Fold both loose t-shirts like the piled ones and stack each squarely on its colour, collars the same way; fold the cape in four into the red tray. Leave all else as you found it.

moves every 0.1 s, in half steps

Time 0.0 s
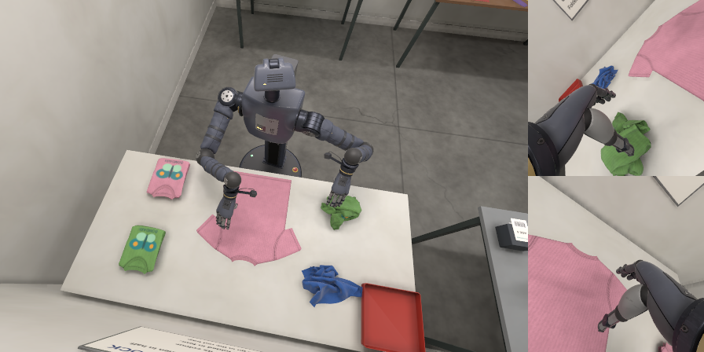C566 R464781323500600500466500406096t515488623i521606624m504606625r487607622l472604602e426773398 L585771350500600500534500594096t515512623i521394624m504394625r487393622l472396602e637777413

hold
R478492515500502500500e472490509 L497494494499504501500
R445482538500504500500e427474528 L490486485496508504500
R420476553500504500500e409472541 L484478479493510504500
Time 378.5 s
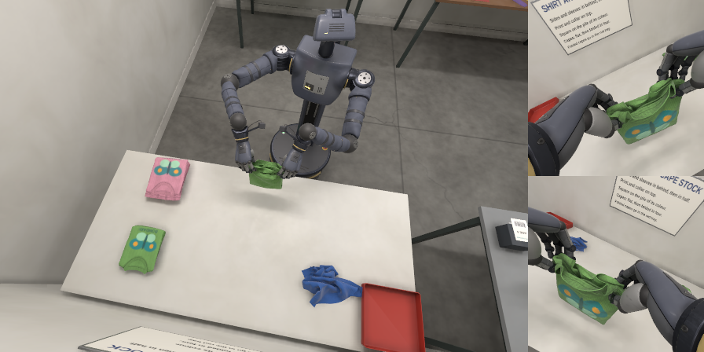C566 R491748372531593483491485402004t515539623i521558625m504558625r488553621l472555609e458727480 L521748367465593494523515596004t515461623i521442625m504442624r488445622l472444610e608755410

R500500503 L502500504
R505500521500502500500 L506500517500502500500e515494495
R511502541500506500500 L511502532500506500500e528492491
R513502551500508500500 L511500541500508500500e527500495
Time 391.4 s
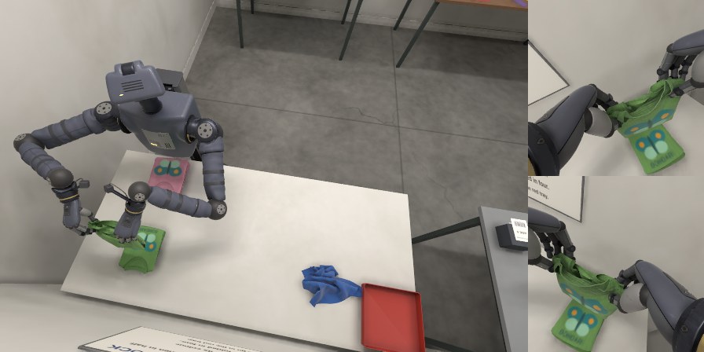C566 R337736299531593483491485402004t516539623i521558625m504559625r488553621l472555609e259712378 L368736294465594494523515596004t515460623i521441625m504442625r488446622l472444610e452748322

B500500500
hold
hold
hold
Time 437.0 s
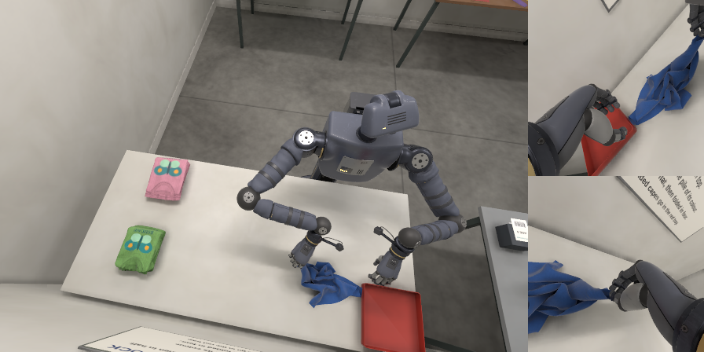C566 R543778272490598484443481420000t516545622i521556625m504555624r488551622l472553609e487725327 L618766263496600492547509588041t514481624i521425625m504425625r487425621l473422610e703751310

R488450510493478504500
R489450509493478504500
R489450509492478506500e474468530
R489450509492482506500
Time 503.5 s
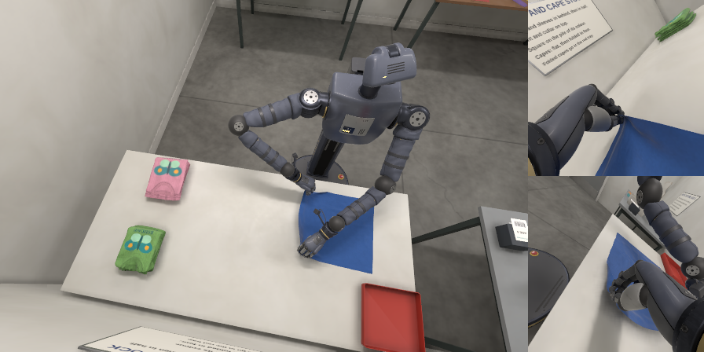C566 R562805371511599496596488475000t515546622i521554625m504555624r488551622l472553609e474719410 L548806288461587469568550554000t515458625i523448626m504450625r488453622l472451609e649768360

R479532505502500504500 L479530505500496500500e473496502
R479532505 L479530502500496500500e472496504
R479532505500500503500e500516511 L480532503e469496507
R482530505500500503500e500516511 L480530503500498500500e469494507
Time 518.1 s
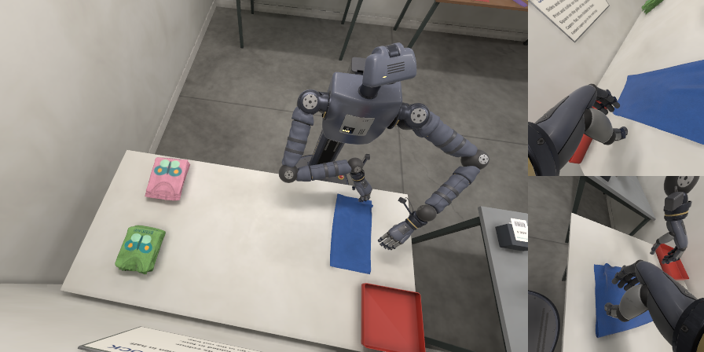C566 R628797362497600501573503432041t515519624i521575625m504575625r487575622l472577610e532757369 L650794302482596480580526553041t515481625i521425625m504425625r487425622l472423609e732728374

R468500502496520493500e470516524 L504500551506494497500
R473500502497518494500e475512521 L504500554506494497500
R476502502497514497500t500499500 L503502558504492498500r500499500l500499500
R477502501496512499500 L500502561504492498500
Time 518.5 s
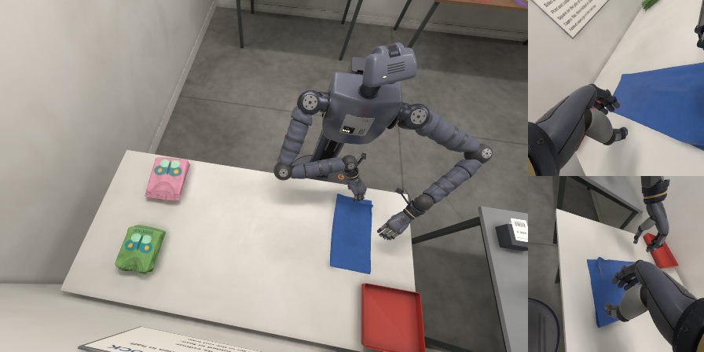C566 R622797362501600499564498423041t515519624i521575625m504575625r487575622l472578610e526760374 L650794314485597482578523558041t515482625i521425625m504425625r487424622l472422609e736726380

R477504501494512497500 L499506565504494498500
R479506499494510497500 L498506569504494498500
R479506499496510499500 L495508572504492498500
R482506499497512497500 L494510571504492498500
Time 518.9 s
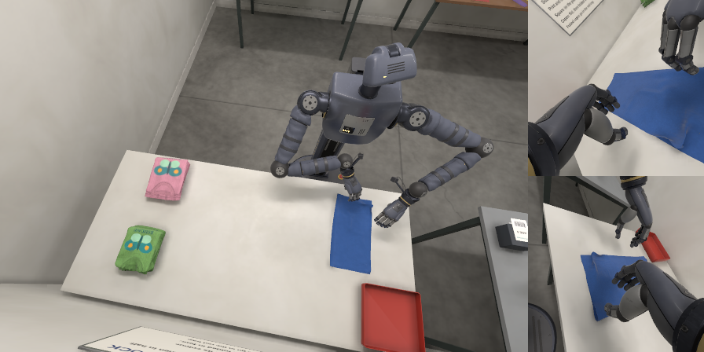C566 R618798362502600495557495418041t515518624i521575625m504575625r487575622l472578610e522761378 L650796329487598484575520563041t515482625i521425625m504425625r487424622l472422609e740725388

R483508501497512497500i500501500m500501500r500501500 L495512569504492498500i500499500m500499500
R482512499496512499500 L494514568504494498500
R484512499496512499500 L493514565504494498500
R486512500497510497500 L493516560504492498500
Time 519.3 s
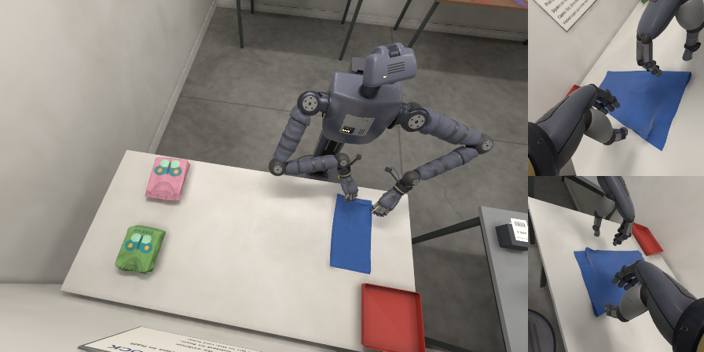C566 R614801362503600492549491414042t515518624i521576625m504576625r487576622l472578610e520764381 L649799343489598486572518568042t515482625i521424625m504424625r487424622l472422609e741725392

R487514499497510497500 L495518555504492498500
R490516499496512499500 L493520548504494498500
R492518500494512497500t500499500l500501500e499510513 L493520540504494498500t500501500r500499500l500499500
R494518500494512497500 L495522528504494498500
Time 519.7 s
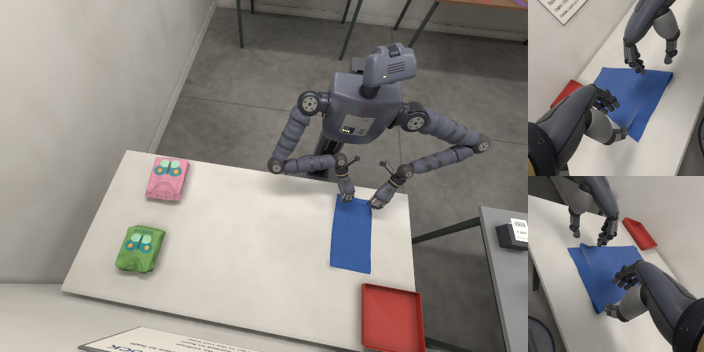C566 R612804361505599488542487410043t515518624i521576625m504576625r487576622l472578610e518766385 L648803353490599489568515572042t515482625i521424625m504424625r487424622l472422609e741727395

R497520500497512497500 L499526518504494498500
R497532500499508499500 L500536508501494499500e494520495
R499544499 L499546504
R500536500 L500536500500500500500
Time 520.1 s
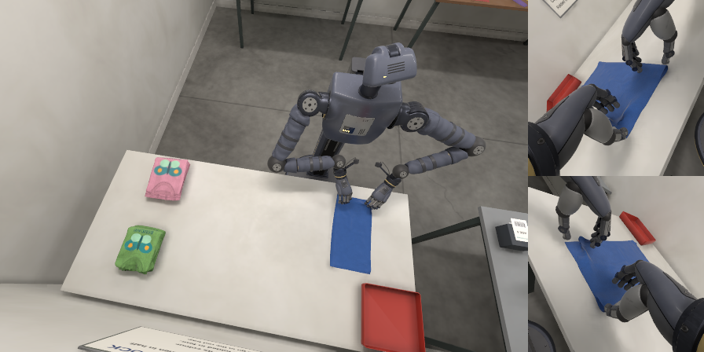C566 R612812361505599487537486408043t515518624i521576625m504576625r487576622l472578610e519769388 L647811355491599489566514574043t515482625i521424625m504424625r487423622l472421609e740732394

hold
hold
hold
R500502500t500498500i500502500m500502500r500502500l501502500 L500502500501500499500t500502500i500498500m500498500r500498500l500498500
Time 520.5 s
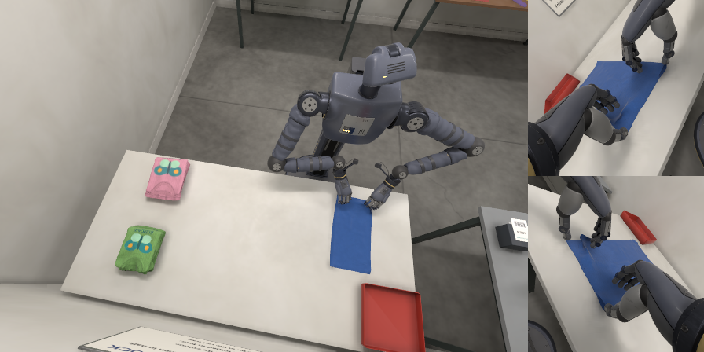C566 R612812361505599487537486408043t515518624i521576625m504576625r487576622l472579610e519770389 L648812355491599490566514574043t515482625i521424625m504424625r487423622l472421609e739733394

R500506500501500501500t500497500i500503500m500503500r500503500l501503500 L500506500t500504500i500496500m500496500r500497500l500497500
R500508503504500501500 L500508500503500497500r500497500l500497500
R500506503t500497500i500503500m501503500r500503500l500503500 L500508500i500497500m500497500r500497500l500497500
R500506503503500500500 L500508500501500499500t500503500i500497500m500497500r500497500l500497500
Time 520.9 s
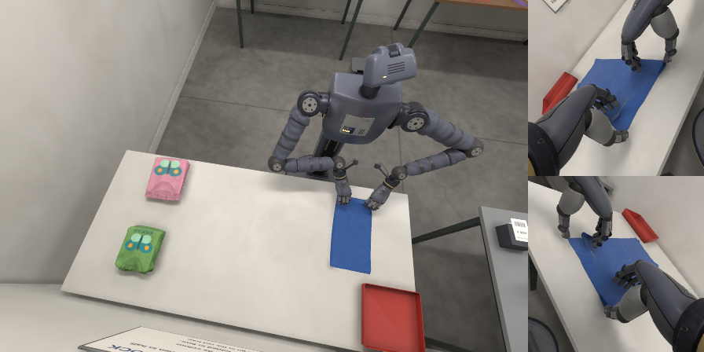C566 R612814362504599489537488408050t515514624i522579625m504580626r487580622l473582610e519770389 L648814355493599491566511574051t515486625i521420625m504420625r487420622l472417609e739734393

R500508503 L499508501501500499500
R501508501501500501500 L499508501
R500510500 L500508500501500499500
R500510500 L500508500
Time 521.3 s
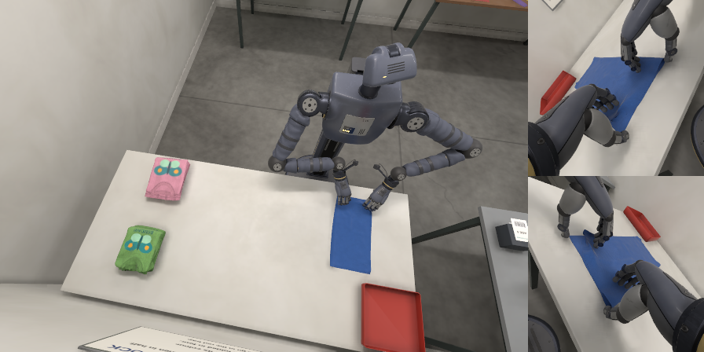C566 R612816362504599490537489408051t514514624i522580625m504580626r487580622l473583610e519770390 L648815355494599492566510574054t515488625i521418625m504418625r487418622l472416609e738735393

R500508500 L500508500
R500508500501500501500 L500510500
R500508500 L500510500
R499508501 L500506500501500499500
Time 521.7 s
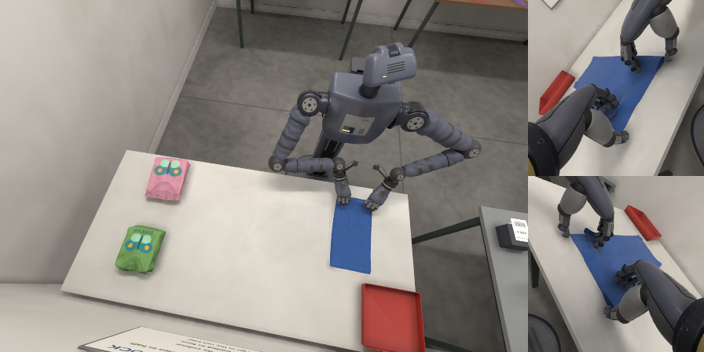C566 R612817362503600491538490408051t514514624i522580625m504580626r487580622l473583610e520771390 L648817355494600492566510574054t514488625i521418625m504418625r487418622l472416609e738736393

hold
Rt502499501 L500506500
R499508499500500500500t502498501 Lt501500500
hold
